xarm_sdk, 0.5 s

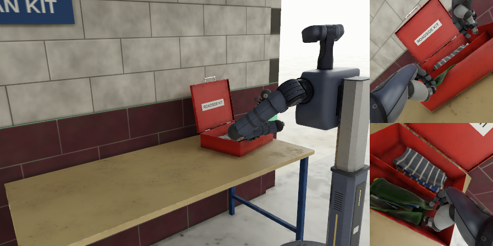R 609 -150 133, -31 4 -95, 94 19 -29, 17, tips 15 24 124, 15 69 125, 7 44 74, -10 40 66, -21 39 60. L 477 41 105, 48 5 -88, -87 -9 -48, 0, tips 16 -45 122, 20 -58 125, 4 -56 124, -13 -53 122, -28 -54 109. Base. Camera -775 1375 697, 80 -54 -25, -56 -82 -4
right.set_servo_cartesian([609.2, -150.5, 132.6, -162.9, -5.4, 99.9])
right.set_gripper_position(151)
right.move_thumb(15.1, 24.3, 124.2)
right.move_index(15.4, 69.3, 125.2)
right.move_middle(6.6, 43.5, 74.4)
right.move_ring(-9.7, 40.3, 66.2)
right.move_little(-21.2, 38.8, 59.7)
left.set_servo_cartesian([477.2, 40.7, 105.4, -151.3, 0.0, -84.0])
left.set_gripper_position(0)
left.move_thumb(15.7, -44.7, 121.9)
left.move_index(20.4, -58.3, 125.3)
left.move_middle(3.7, -55.9, 124.3)
left.move_ring(-12.6, -52.7, 121.7)
left.move_little(-28.0, -54.0, 109.4)
base.move(0.0, 0.0, 0.0)

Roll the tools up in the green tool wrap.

right.set_servo_cartesian([609.3, -150.1, 132.5, -162.9, -5.3, 100.1])
right.move_thumb(15.2, 25.1, 124.3)
right.move_index(15.2, 69.3, 125.2)
right.move_middle(6.5, 43.7, 73.8)
right.move_ring(-9.7, 40.3, 66.4)
right.move_little(-21.1, 38.9, 58.9)
left.set_servo_cartesian([485.0, 41.4, 114.9, -154.5, 0.0, -85.5])
left.move_thumb(16.3, -53.9, 118.2)
left.move_index(20.0, -49.1, 122.1)
left.move_middle(4.1, -53.8, 123.1)
left.move_ring(-12.6, -53.3, 121.7)
left.move_little(-28.0, -54.5, 109.4)
